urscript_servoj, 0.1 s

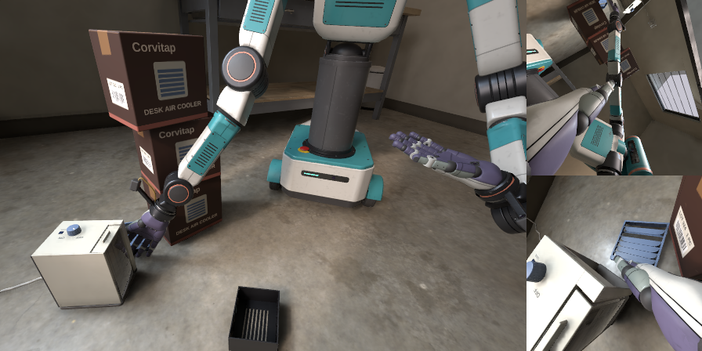R joints 55 1 89 28 -33 -1 99, 573 -460 82, 86 -15 -48, -47 -58 -66, 26, tips 56 104 74, 27 140 93, 4 149 97, -18 142 92, -40 121 80. L joints 25 31 -20 69 151 -111 77, 420 187 456, 4 -35 93, 33 89 32, 27, tips 56 -104 74, 27 -141 92, 5 -150 97, -17 -142 92, -40 -121 80. Torso joints 9. Camera 919 -44 575, -85 -19 -49, -24 97 5
servoj([0.9671, 0.0150, 1.5504, 0.4896, -0.5819, -0.0169, 1.7310]) # right
rq_move(184) # right
set_thumb([0.056, 0.104, 0.074]) # right
set_index([0.027, 0.140, 0.093]) # right
set_middle([0.004, 0.149, 0.097]) # right
set_ring([-0.018, 0.142, 0.092]) # right
set_little([-0.040, 0.121, 0.080]) # right
servoj([0.4402, 0.5398, -0.3499, 1.2068, 2.6295, -1.9287, 1.3419]) # left
rq_move(182) # left
set_thumb([0.056, -0.104, 0.074]) # left
set_index([0.027, -0.141, 0.092]) # left
set_middle([0.005, -0.150, 0.097]) # left
set_ring([-0.017, -0.142, 0.092]) # left
set_little([-0.040, -0.121, 0.080]) # left
set_torso([0.009])

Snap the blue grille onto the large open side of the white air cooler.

servoj([1.0583, -0.0367, 1.7695, 0.6305, -0.1033, -0.0812, 1.0482]) # right
rq_move(185) # right
set_index([0.027, 0.140, 0.092]) # right
set_ring([-0.018, 0.142, 0.093]) # right
servoj([0.4401, 0.5400, -0.3498, 1.2078, 2.6297, -1.9286, 1.3421]) # left
set_thumb([0.055, -0.104, 0.074]) # left
set_middle([0.005, -0.149, 0.098]) # left
set_little([-0.040, -0.120, 0.080]) # left
